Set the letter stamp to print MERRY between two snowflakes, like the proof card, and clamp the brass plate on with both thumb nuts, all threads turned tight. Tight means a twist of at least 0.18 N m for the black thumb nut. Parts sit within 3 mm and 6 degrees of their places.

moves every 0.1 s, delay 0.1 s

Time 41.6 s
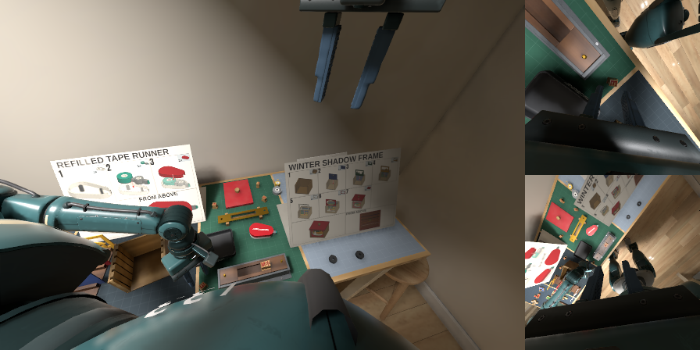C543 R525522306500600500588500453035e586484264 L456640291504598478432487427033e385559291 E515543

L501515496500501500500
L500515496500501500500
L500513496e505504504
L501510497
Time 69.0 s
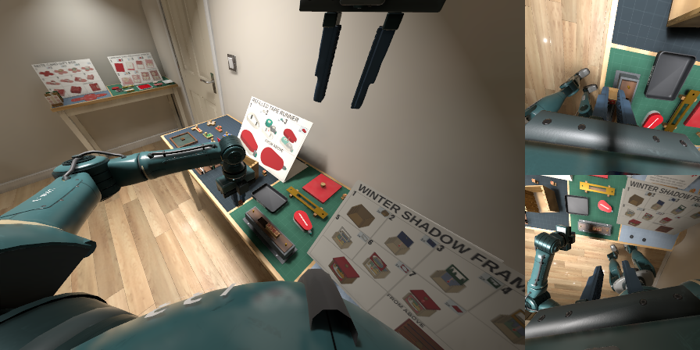C543 R525522306500600500588500453035e586484264 L482621344500600500579500561015e413564314 E515543

hold
hold
E497500
E481500
E452500
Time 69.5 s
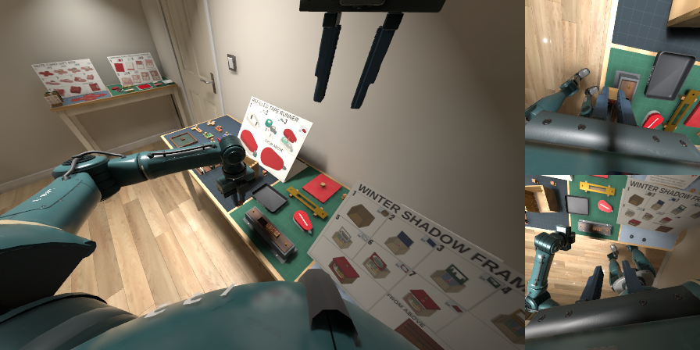C543 R525522306500600500589500454035e586484264 L481621344500600500579500561015e413564314 E515543

E420500
E398500
E396500
E415500
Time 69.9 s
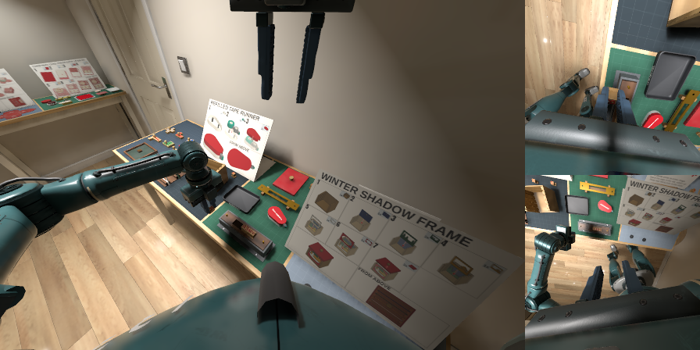C543 R504522309500600500598500479035e573484285 L452621334500600500560500580015e393564288 E500543

hold
hold
hold
hold
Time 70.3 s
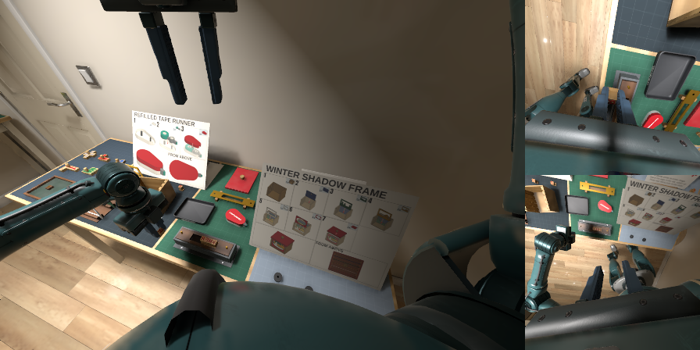C543 R481522307500600500600500506035e555484303 L425621316500600500536500593015e381564255 E484543

hold
hold
hold
L511502502501500496500
L524505505501500491500
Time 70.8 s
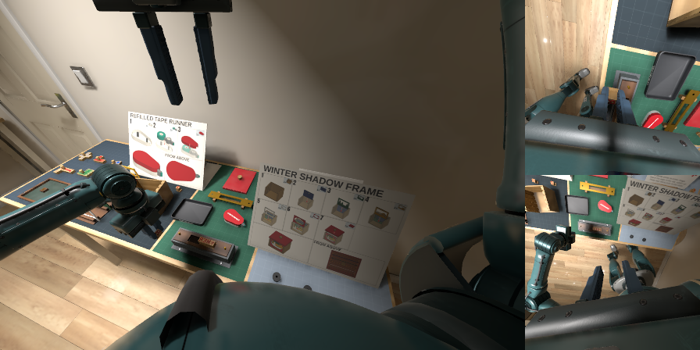C543 R480522306500600500600500508035e554484304 L423621315500600500534500594015e381564254 E483543

L535509507502500486500
L541511509502499483500
L540513508502499483500
L534515507502499485500
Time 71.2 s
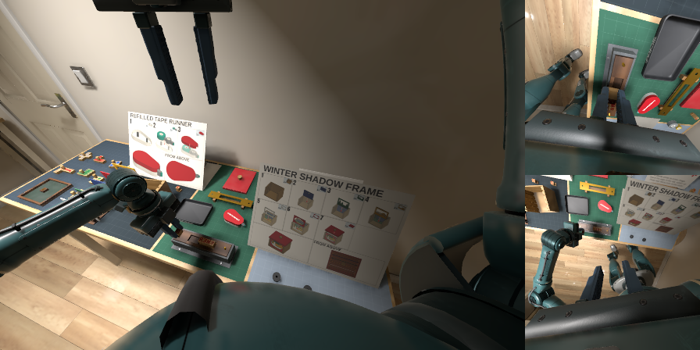C543 R480522306500600500600500508035e554484304 L439625318521598502533491594015e384569255 E483543

L521516504502500489500
L510514502502500493500
L502508501501500496500
hold
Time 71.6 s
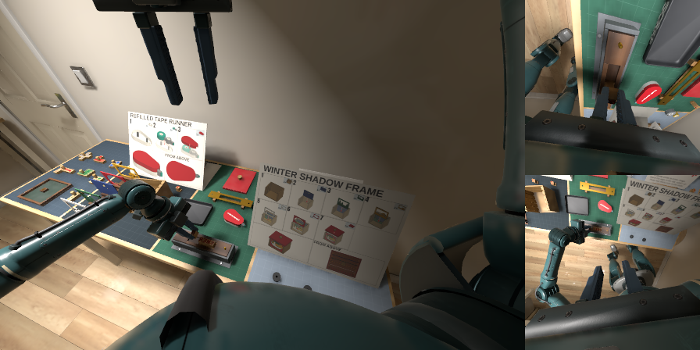C543 R480522306500600500600500508035e554484304 L446630320534594504531485594015e387575255 E483543

hold
hold
hold
L500508500499500498500
L500515500499500497500
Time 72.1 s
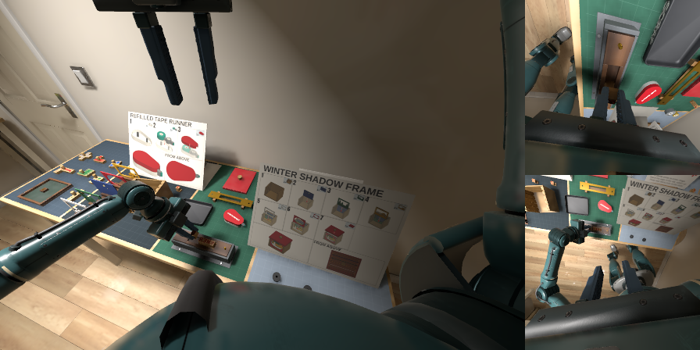C543 R480522306500600500600500508035e554484304 L446631320536593504531484594015e387575254 E483543

L501515500
L501511500500500499500
L500508500
L500505500
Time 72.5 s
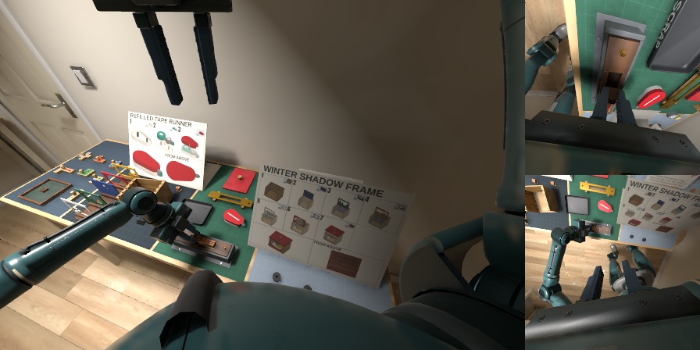C543 R480522306500600500600500508035e554484304 L447637320539592503530484594015e388578254 E483543

L500503500
L500503499
L500502498
L499501498e498497500
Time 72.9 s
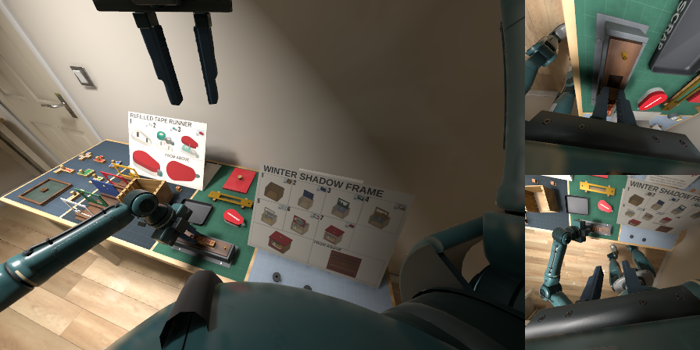C543 R480522306500600500600500508035e554484304 L447638320539592503530484594015e388578253 E483543

L499501499499500500500
L500502499498500501500
L501503500494500502500
L502504500490500503500
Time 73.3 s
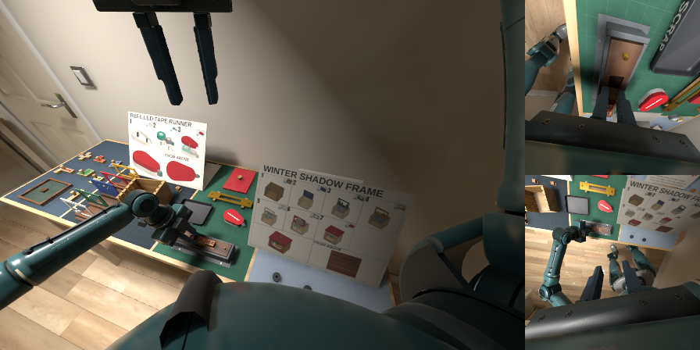C543 R480522306500600500600500508035e554484304 L447639320538592502530486594015e388578254 E483543

L502503500490500503500
L503502500492500503500
L502503500
L501503500
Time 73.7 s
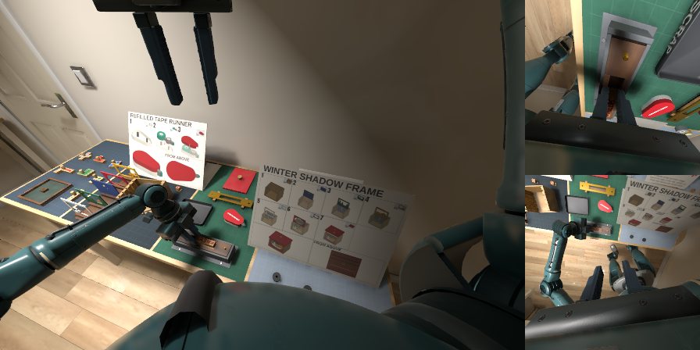C543 R480522306500600500600500508035e554484304 L447640320534593489530500595015e393578260 E483543

hold
hold
L501503500
hold
hold
L501503500500500500511
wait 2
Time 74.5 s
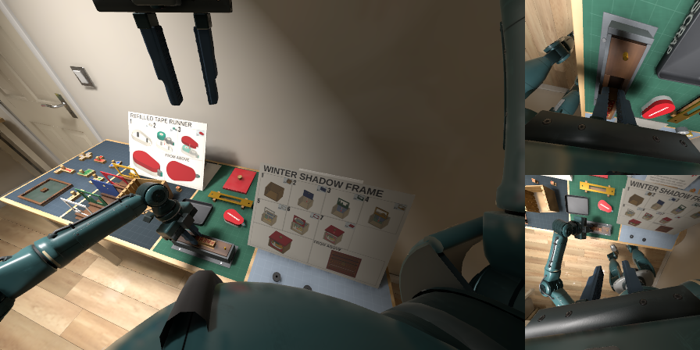C543 R480522306500600500600500508035e554484304 L447640320534593489530500595015e393578261 E483543

hold
hold
hold
hold
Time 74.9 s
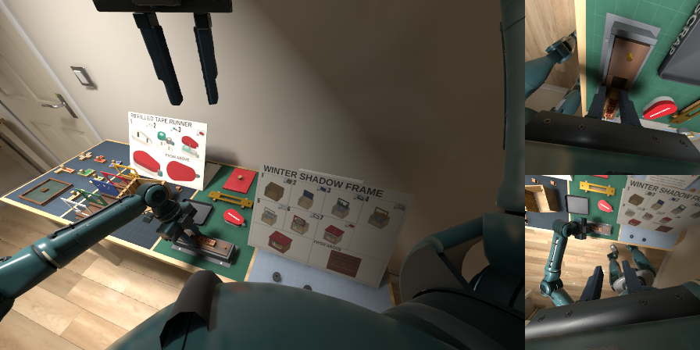C543 R480522306500600500600500508035e554484304 L447640319534593488530501595024e393578261 E483543

R510509508 L500490504501500499505
R521519515 L495475505501500500518
R533529522 L480463511502498502500
R539533525e540519511 L464464510501496505516
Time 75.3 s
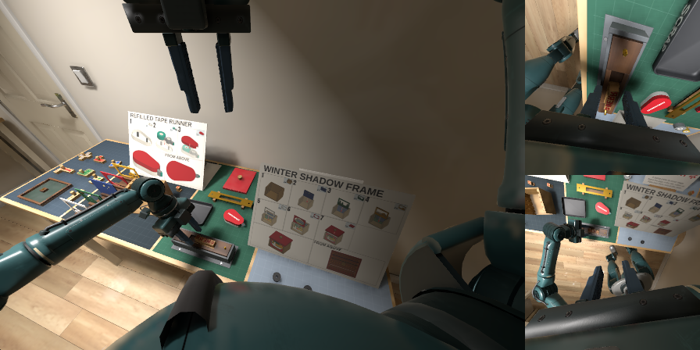C543 R486527310500600500600500508035e558486306 L445633320533594489530501595042e392576261 E483543

R541536526e542521509 L454467512501495507500
R541536527e541523507 L450471514500494508500
R542536528e539525505 L447476517500493509500
R542536528e538526502 L446481518501493509500
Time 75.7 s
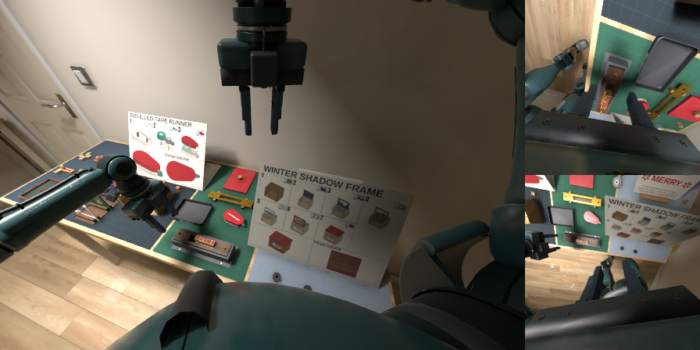C543 R503543321500600500600500508035e576495310 L426620326524597492522502598053e386567260 E483543

R541536528501504500500 L445487518501493509500
R541536528501507499500 L443490518501493509500
R542535528501508499500 L444492517502493509500
R542535528501508500500 L444493516502493509500
